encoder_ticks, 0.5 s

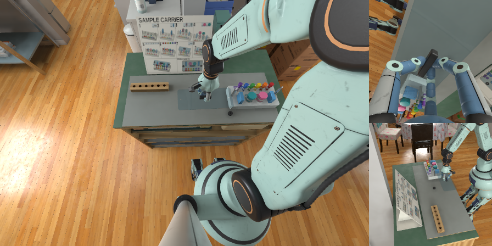R joints -13 13 120 -4 40 16, 381 86 959, 0 -1 -100, 100 -1 0, 10, tips 0 -19 146, 9 5 144, -8 5 144. Torso joints 270. Base. Camera 29 208 1493, 36 -2 -93, -4 -100 0
1902,2192,3408,2002,2503,2231,10,0,-19,146,9,5,144,-8,5,144,270,0,0,2048

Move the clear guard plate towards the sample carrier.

1860,2316,3429,1983,2359,2295,0,0,-1,137,8,-5,141,-7,-5,141,270,0,0,2048
